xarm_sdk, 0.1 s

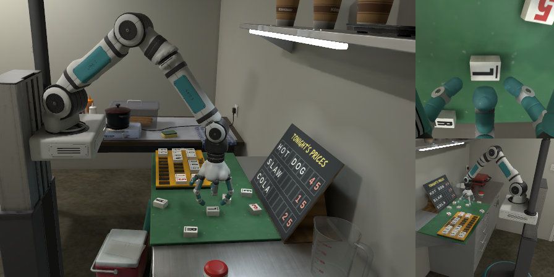R 566 -182 62, 0 0 -100, 55 -83 0, 99, tips 0 -119 127, 112 -36 129, 19 26 146, 13 -17 93, -35 -12 147. Base. Camera 365 -1251 653, 15 93 -32, 99 -14 5
arm.set_servo_cartesian([566.0, -182.5, 61.5, -179.9, 0.0, 33.4])
arm.set_gripper_position(531)
arm.move_thumb(0.0, -118.6, 127.3)
arm.move_index(111.5, -36.2, 129.3)
arm.move_middle(18.8, 26.3, 146.4)
arm.move_ring(12.6, -17.1, 93.1)
arm.move_little(-35.0, -11.6, 147.1)
base.move(0.0, 0.0, 0.0)

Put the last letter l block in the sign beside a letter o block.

arm.set_servo_cartesian([566.9, -182.4, 57.7, -180.0, 0.0, 33.4])
arm.set_gripper_position(532)
arm.move_thumb(0.0, -118.1, 127.3)
arm.move_index(111.7, -36.4, 129.7)
arm.move_middle(18.9, 25.9, 146.4)
arm.move_ring(12.7, -16.5, 93.4)
arm.move_little(-34.6, -11.6, 147.0)
